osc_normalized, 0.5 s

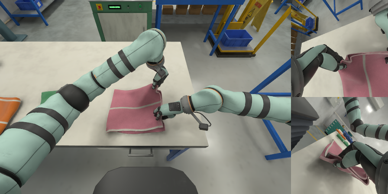R 365 -54 853, 1 36 -93, 1 93 36, 2, tips 11 27 106, 14 42 105, 1 42 107. L 497 -46 898, -23 30 -93, -55 74 38, 1, tips 15 -29 105, 19 -43 106, 4 -42 105. Base. Head 0 46. Camera 166 -2 1307, 56 0 -83, 0 -100 0

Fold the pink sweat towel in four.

[0.006, 0.135, 0.196, -0.330, 0.012, -0.001, 1.00, 0.000, 0.000, 0.000, 0.000, 0.000, 0.000, 0.000, 0.000, 0.000, 0.044, 0.158, 0.033, -0.199, -0.081, -0.368, 1.00, 0.000, 0.000, 0.000, 0.000, 0.000, 0.000, 0.000, 0.000, 0.000, 0.000, 0.000, 0.000, 0.000, 0.000]
